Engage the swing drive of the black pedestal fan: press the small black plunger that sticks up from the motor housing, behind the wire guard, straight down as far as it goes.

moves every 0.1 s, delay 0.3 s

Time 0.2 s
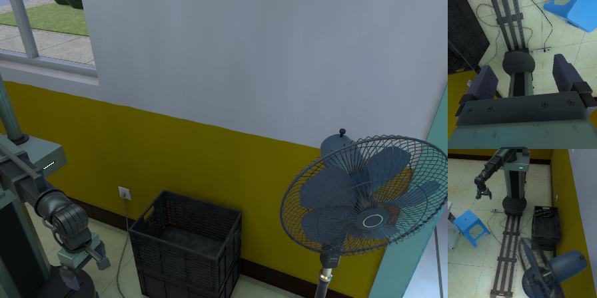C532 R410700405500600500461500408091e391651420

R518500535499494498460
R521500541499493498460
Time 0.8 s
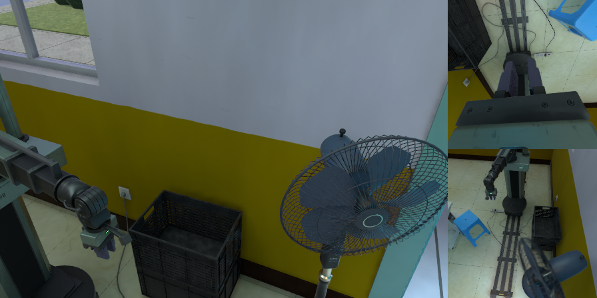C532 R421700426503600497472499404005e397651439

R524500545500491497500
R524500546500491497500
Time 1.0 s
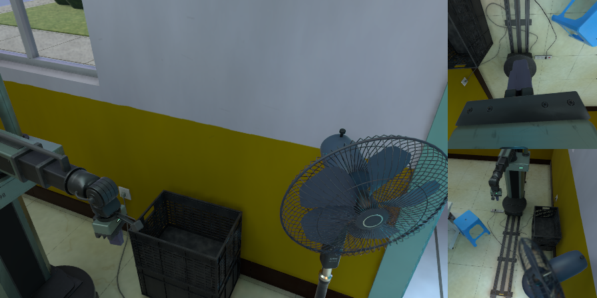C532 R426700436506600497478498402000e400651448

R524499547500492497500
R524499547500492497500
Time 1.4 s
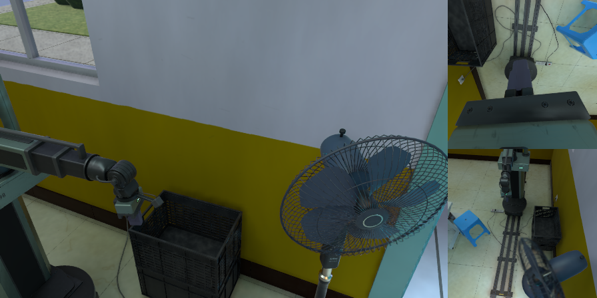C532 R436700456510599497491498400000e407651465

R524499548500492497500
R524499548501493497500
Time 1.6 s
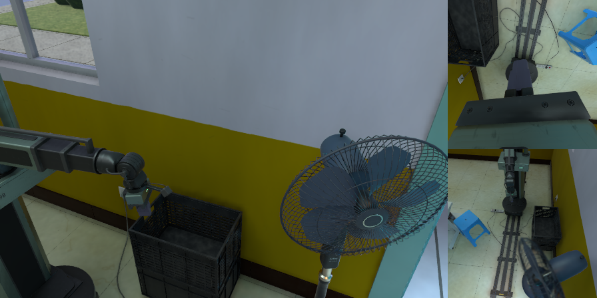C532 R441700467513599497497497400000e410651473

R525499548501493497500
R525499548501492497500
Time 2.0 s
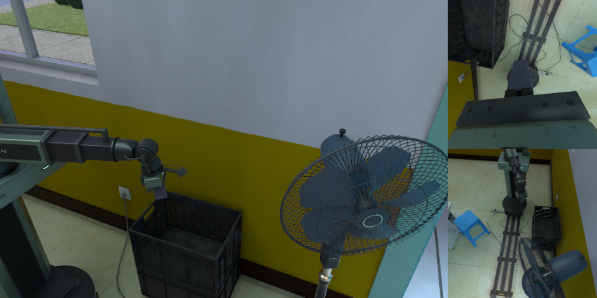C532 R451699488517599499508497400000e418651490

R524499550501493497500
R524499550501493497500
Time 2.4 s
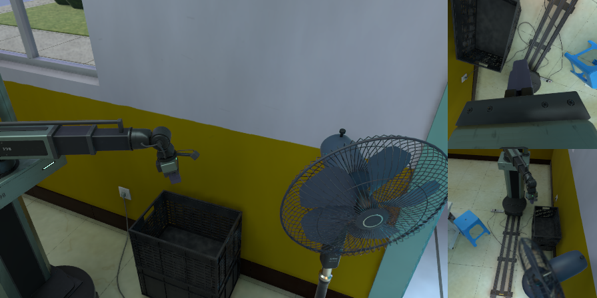C532 R461699510521598501519497402000e426651507

R523499550501495497500
R523499550501495497500
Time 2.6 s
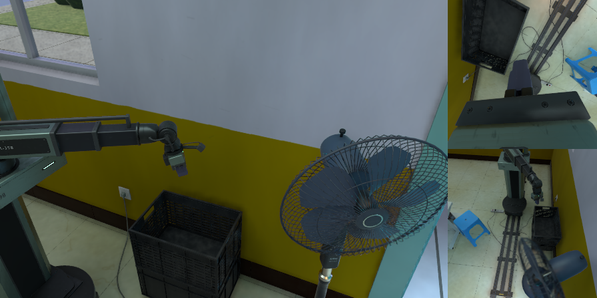C532 R466699522523597503523498403000e430651516

R523499550502495497500
R523499550502495497500
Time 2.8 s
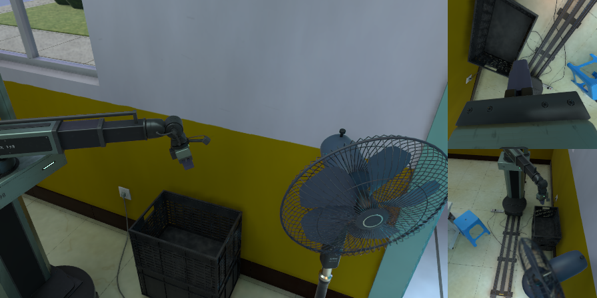C532 R471698533525597505527498404000e434651525

R523499550502495497500
R523498550502496498500
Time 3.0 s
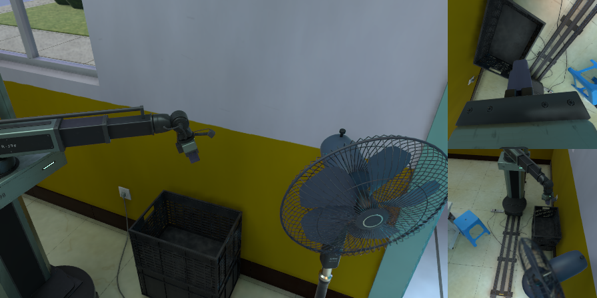C532 R476698544526596507531498405000e439651534

R521498546502496498500
R518499541502497498500
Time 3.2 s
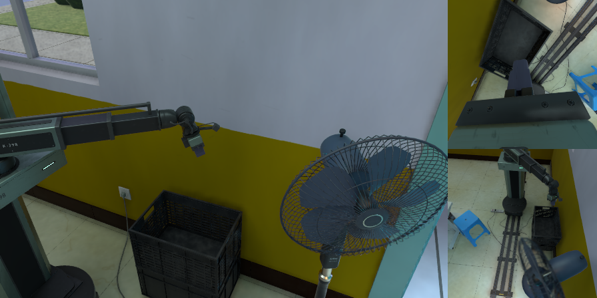C532 R481698555528596509534499406000e443651543

R514499532502498498500
R510499522
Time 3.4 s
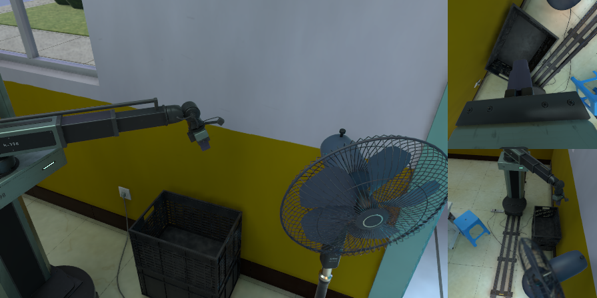C532 R485697566529595511537499407000e448651552

R505499512500499499500
hold
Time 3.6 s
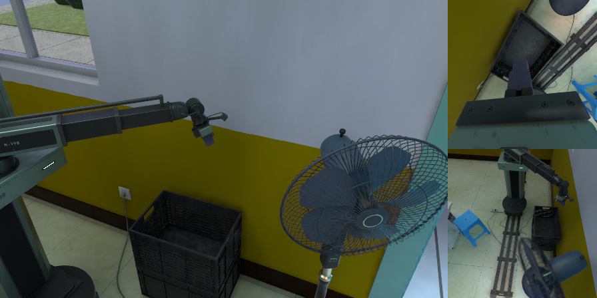C532 R488697574530595512538500408000e451651558

hold
hold
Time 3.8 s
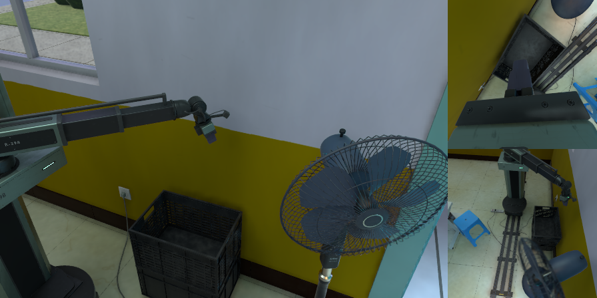C532 R490697577531594513539500408000e452651561

hold
R500498500
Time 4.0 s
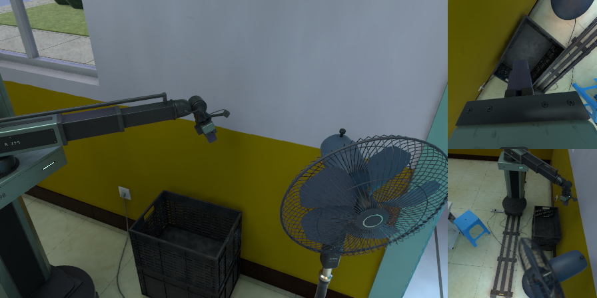C532 R490697577531594513539499408000e452651561

R500494500e501494499
R500490500e501490499
R500485500e501485499
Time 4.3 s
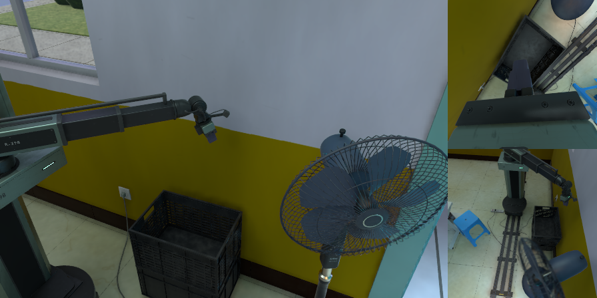C532 R490697577531594513539500408000e452651561

R500480500e500481499
R500475500e499478499
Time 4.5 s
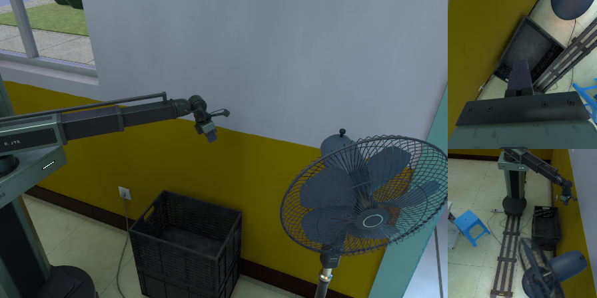C532 R490696577531594513539500408000e452649561

R500471500e498478498
R500472500e498479499
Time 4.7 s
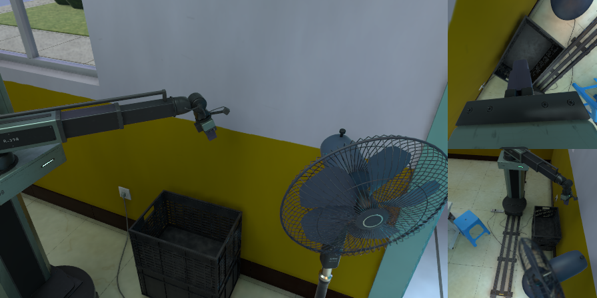C532 R490692577531594513539500408000e452645561

R500472500e499479499
R500473500e500479499
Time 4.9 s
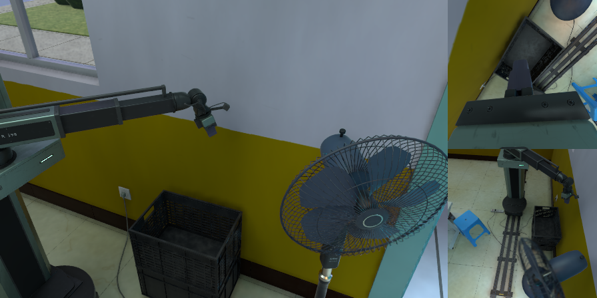C532 R490687577532594513539500408000e451639561

R500474500e500479500
R500472500e500479499
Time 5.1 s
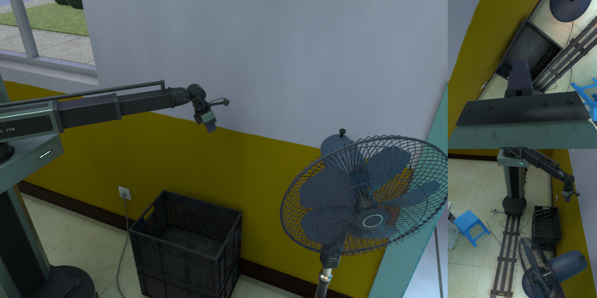C532 R490681577532594513539500408000e451634561

R500472500e499479499
R500473500e500479499
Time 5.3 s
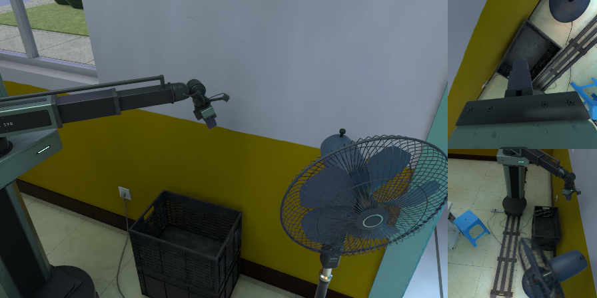C532 R490676577532594513539500408000e451629561

R500473500e500479500
R500472500e500479499
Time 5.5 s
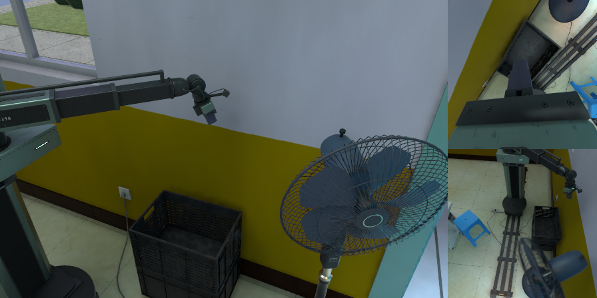C532 R490671577532594513539500408000e451624561

R500473500e500479499
R500473500e500479500
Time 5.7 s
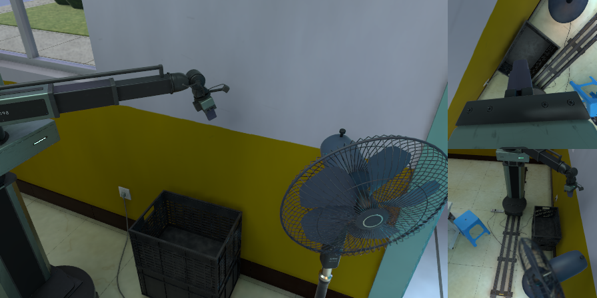C532 R490666577532594513539500408000e451620561

R500474500e500479500
R500473500e500479500
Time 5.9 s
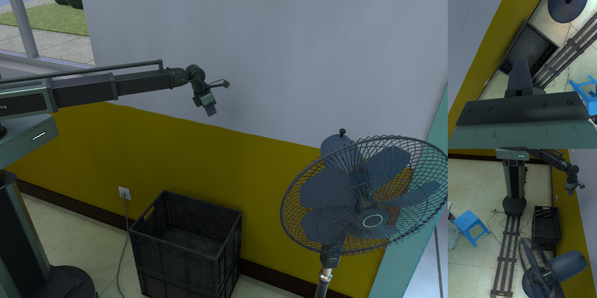C532 R490661577532594513539500408000e451614561

R500473500e500479499
R500474500e500479500
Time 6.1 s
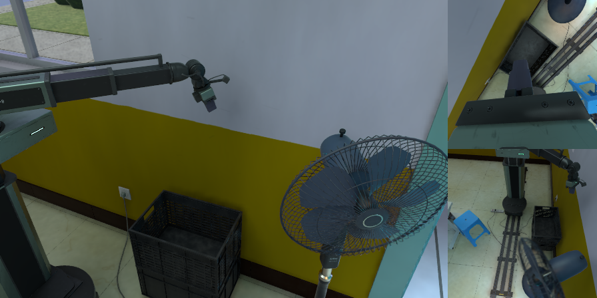C532 R490656577532594513539500408000e451609561

R500476500e501479500
R500481500e502480501
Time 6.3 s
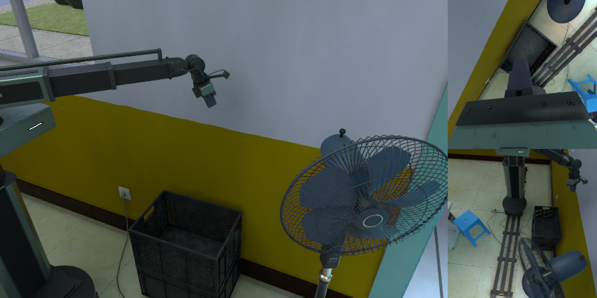C532 R490651577532594513539500408000e451604561

R500487501500500501500e502487500
hold
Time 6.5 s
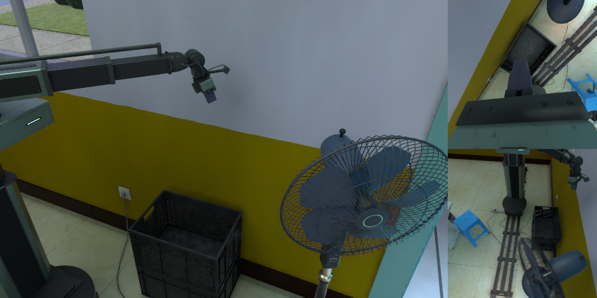C532 R490647577532594513539500408000e451600561

R500499500
hold
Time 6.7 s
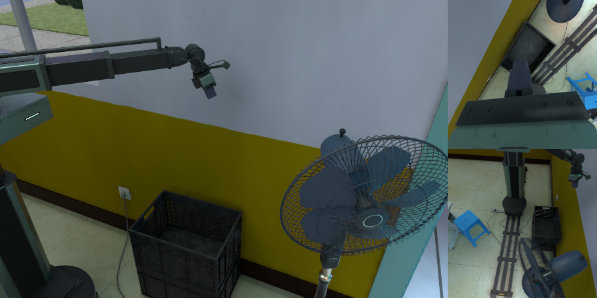C532 R490643577531594513539500408000e452596561

hold
hold
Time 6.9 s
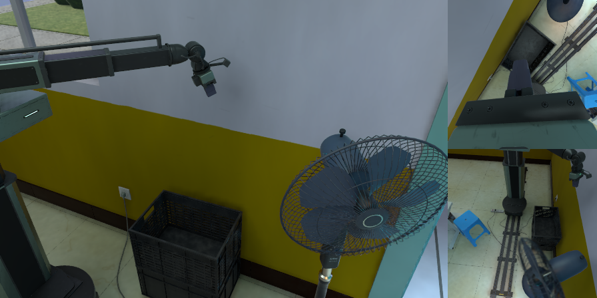C532 R490642577531594513539500408000e452596561

B503500500
B511500500
B521500500
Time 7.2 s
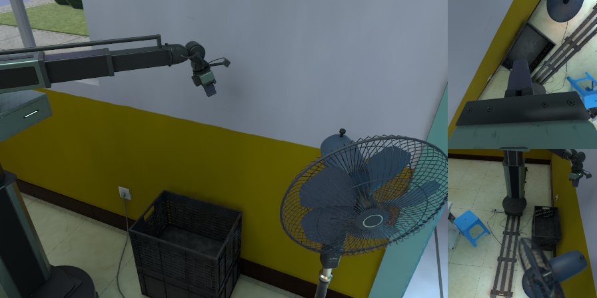C532 R490642577531594513539500408000e452596561

B531500500
B540500500
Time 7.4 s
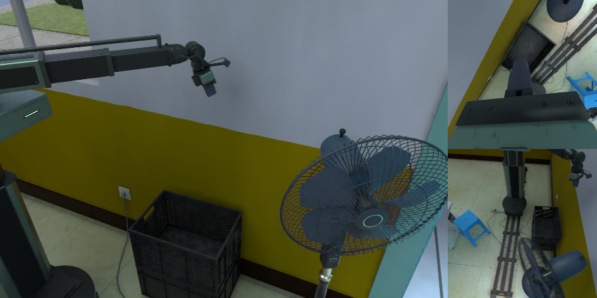C532 R490642577531594513539500408000e453596560

R501501500 B547500500
B554500499
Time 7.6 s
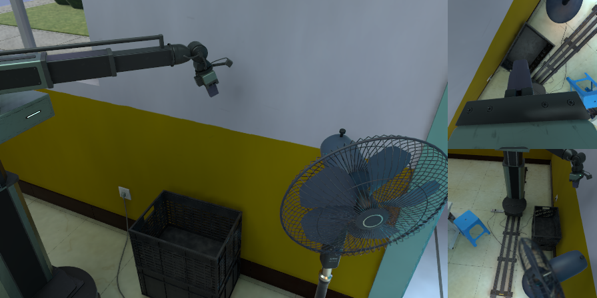C532 R495642574531594513539500408000e459596558

B559501499
B563501500
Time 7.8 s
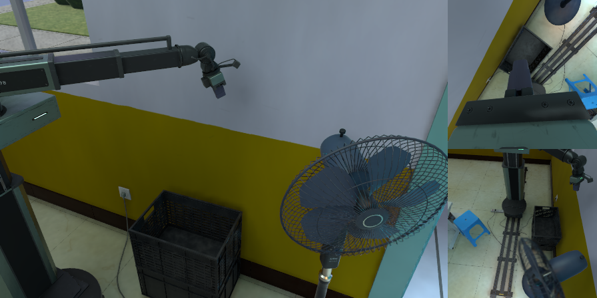C532 R504642571531594513539500408000e469596553

B565500500
B566500500
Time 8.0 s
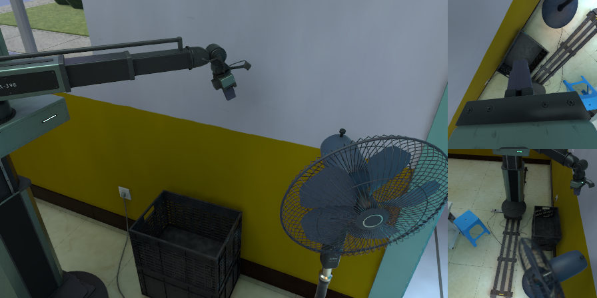C532 R516642565531594513539500408000e481596548

B566500500
B564500500
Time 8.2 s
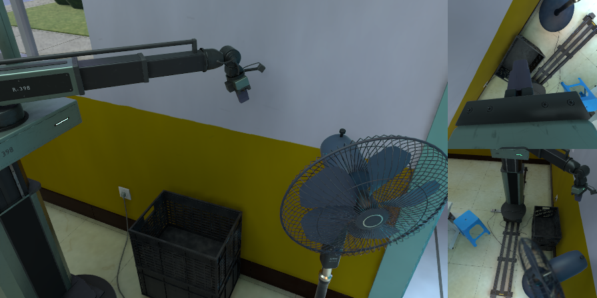C532 R529642560531594513539500408000e494596542

B560501499
B556501499
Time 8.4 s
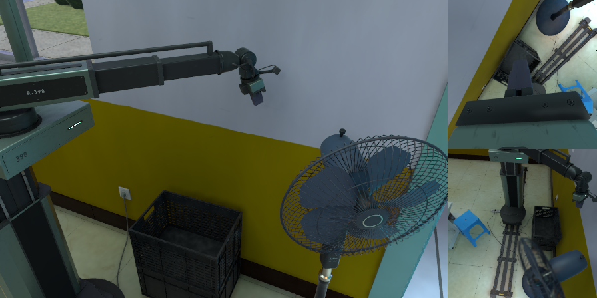C532 R543642554531594513539500408000e508596536

B550500500
B542500500
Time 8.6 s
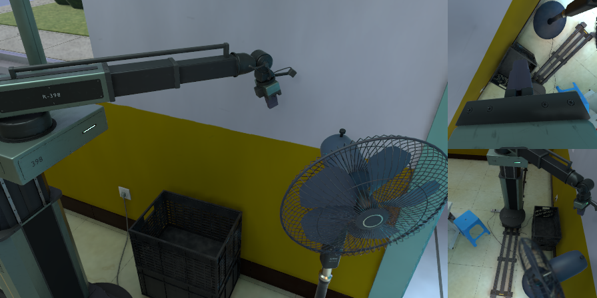C532 R556642548531594513539500408000e521596531

B534500500
B525500500
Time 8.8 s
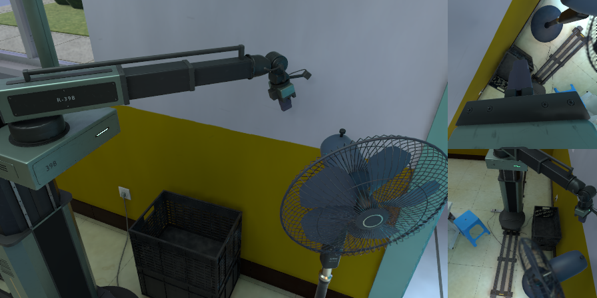C532 R567642543531594513539500408000e531596526

B515500500
B506500500
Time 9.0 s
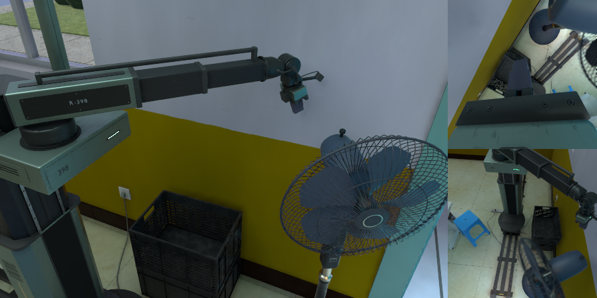C532 R575642540531594513539500408000e539596523

hold
hold
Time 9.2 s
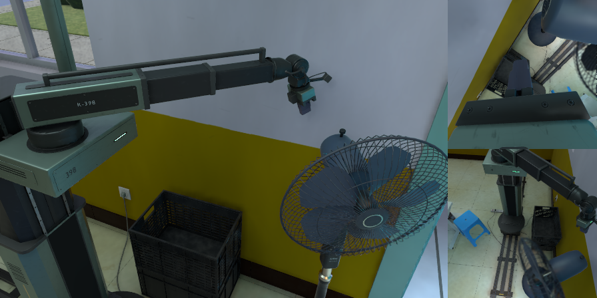C532 R580642538531594513539500408000e542596522

hold
hold
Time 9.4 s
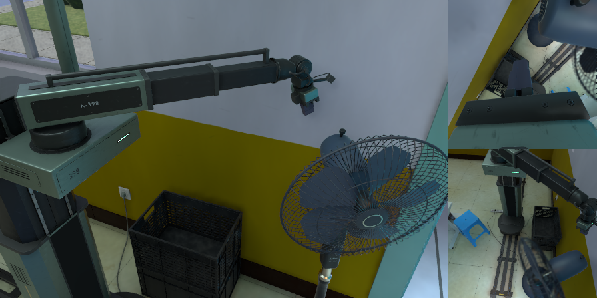C532 R580642537531594513539500408000e542596522

hold
R504500498
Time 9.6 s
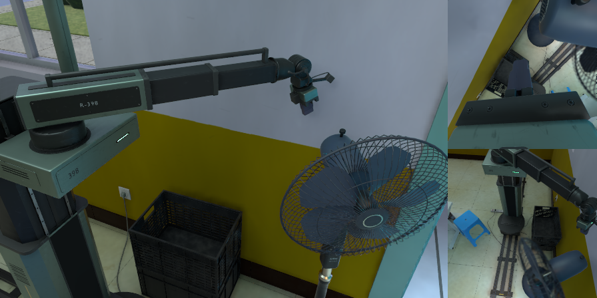C532 R580642538531594513539500408000e542596522

R510500495500501500500
R518500491500502499500
R524499488500503499500
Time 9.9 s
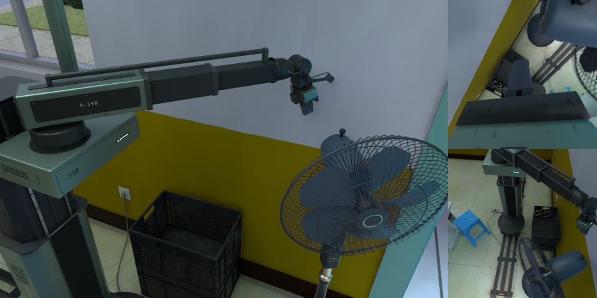C532 R580642537531594513539500408000e543596521

R529499485501503499500
R533499484501504499500
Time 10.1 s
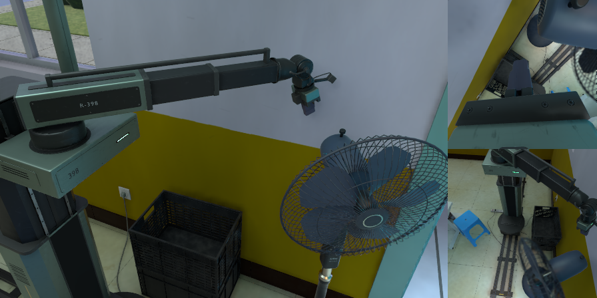C532 R583642536531594512538500407000e546596520

R535499483500504499500
R534499483500503499500
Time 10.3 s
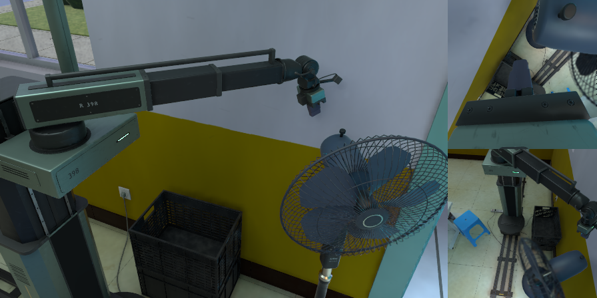C532 R589642533532594512536500407000e552596518

R530499485500503499500
R526499487500503499500
